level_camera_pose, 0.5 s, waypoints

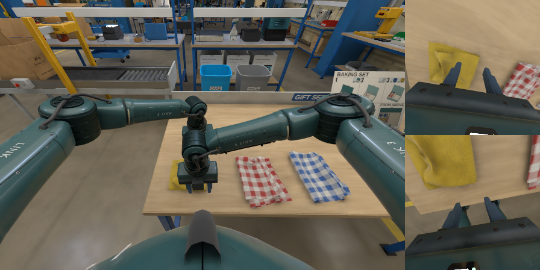R -9 472 245, 4 100 0, 100 -4 2, 53. L -11 471 411, 6 100 0, 100 -6 5, 50. Base. Head 0 43. Camera 557, 0 68 73, 100 0 0
R498618311504600500600496502053 L497618353506600500600494505050 B500500500 E500500

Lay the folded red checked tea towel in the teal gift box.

L497618353506600500600494504050 B502461501
